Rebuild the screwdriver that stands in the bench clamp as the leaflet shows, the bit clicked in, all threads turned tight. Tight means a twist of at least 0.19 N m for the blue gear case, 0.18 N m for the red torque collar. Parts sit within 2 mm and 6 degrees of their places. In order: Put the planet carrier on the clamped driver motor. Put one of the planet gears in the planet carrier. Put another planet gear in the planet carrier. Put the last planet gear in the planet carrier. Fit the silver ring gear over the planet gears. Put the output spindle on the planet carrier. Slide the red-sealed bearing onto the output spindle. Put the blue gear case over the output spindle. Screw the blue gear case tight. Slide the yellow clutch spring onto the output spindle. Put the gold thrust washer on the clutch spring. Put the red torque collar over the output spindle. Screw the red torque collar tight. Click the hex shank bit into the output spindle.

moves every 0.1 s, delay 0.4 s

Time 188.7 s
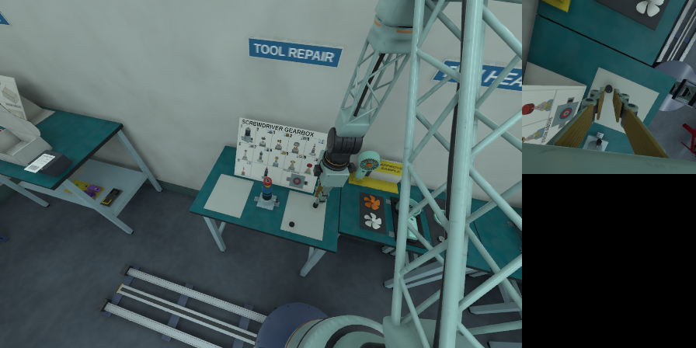C552 R564694369500600500498500400022e562492353

R499519500
R500513501
R500505500
hold
hold
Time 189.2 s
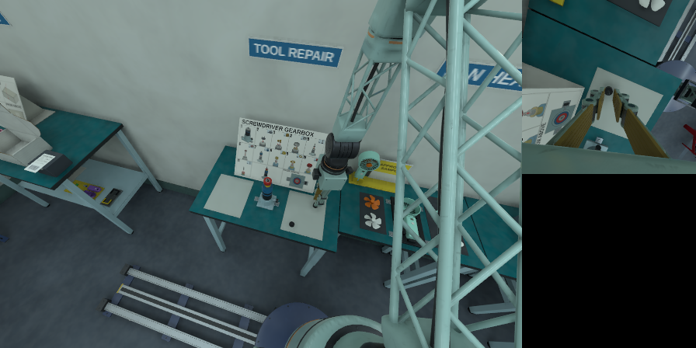C552 R563701369500600500498500400022e563499358

R500500500500500500478
hold
R500500500
hold
hold
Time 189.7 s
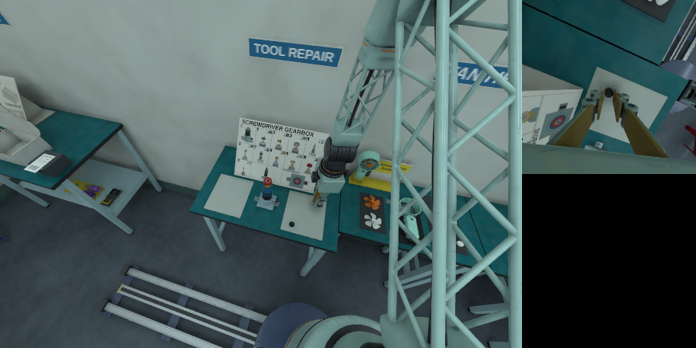C552 R563704369500600500498500400022e563502360

hold
hold
hold
R500492500
R499483500
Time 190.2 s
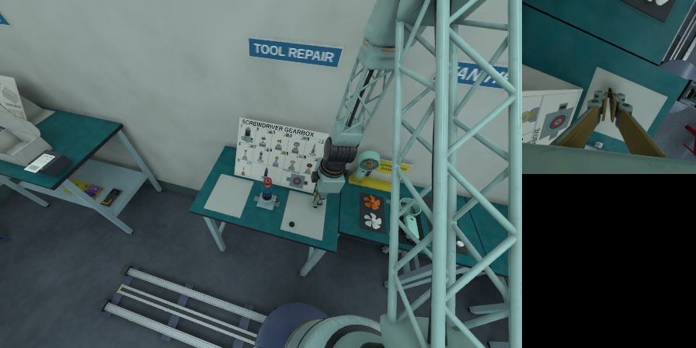C552 R563704369500600500498500400005e563502360

R495472500
R488467501
R476465502
R465466504
R457468505
R453468505
